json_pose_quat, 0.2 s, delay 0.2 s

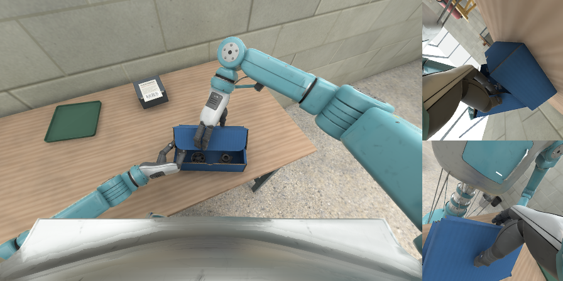R 392 -6 159, -9 1 -100, -82 57 7, 92, tips 15 -6 124, 21 99 125, 5 103 125. L 385 108 112, 95 -30 2, 30 95 0, 0, tips 17 -34 124, 21 -46 124, 6 -47 123. Base. Head 0 60. Camera 119 0 594, 50 0 -87, 0 -100 0
{"right": {"position": [0.392, -0.006, 0.159], "rotation": [0.036, 0.462, -0.886, -0.022], "gripper": 0.092, "thumb": [0.015, -0.006, 0.124], "index": [0.021, 0.099, 0.125], "middle": [0.005, 0.103, 0.125]}, "left": {"position": [0.385, 0.108, 0.112], "rotation": [0.705, 0.106, 0.693, -0.107], "gripper": 0.000, "thumb": [0.017, -0.034, 0.124], "index": [0.021, -0.046, 0.124], "middle": [0.006, -0.047, 0.123]}, "base": [0.000, 0.000, 0.000], "head": [0.001, 1.048]}

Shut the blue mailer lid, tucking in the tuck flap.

{"right": {"position": [0.393, -0.007, 0.157], "rotation": [0.038, 0.458, -0.888, -0.019], "gripper": 0.089, "index": [0.021, 0.100, 0.125], "middle": [0.004, 0.098, 0.126]}, "left": {"rotation": [0.704, 0.107, 0.693, -0.107], "thumb": [0.019, -0.059, 0.113], "index": [0.019, -0.030, 0.115], "middle": [0.005, -0.039, 0.118]}, "head": [-0.002, 1.048]}
